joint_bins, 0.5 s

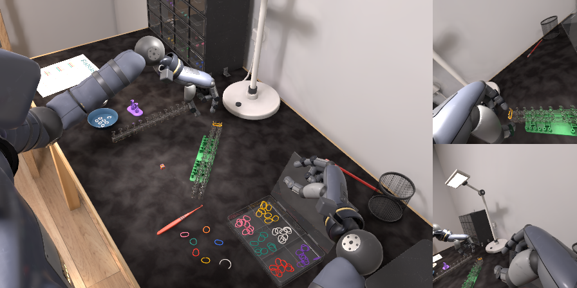R joints 34 12 -16 86 83 -59 1, 599 1 201, -15 88 -45, 86 34 39, 13, tips 15 27 124, 15 67 125, 6 44 74, -10 40 66, -21 39 59. L joints 30 40 -4 84 62 -71 -15, 619 366 97, 9 -21 -97, -94 29 -15, 14, tips 15 -26 124, 15 -67 125, 6 -43 74, -10 -40 66, -22 -39 59. Torso joints 616. Camera 108 -390 850, 43 58 -69, 83 -55 5

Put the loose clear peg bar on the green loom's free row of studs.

142 130 91 113 153 146 80 36 128 128 128 128 128 128 128 128 128 128 128 128 128 128 128 98 135 140 179 65 132 221 22 128 125 128 128 131 128 128 128 128 128 127 128 128 128 128 128
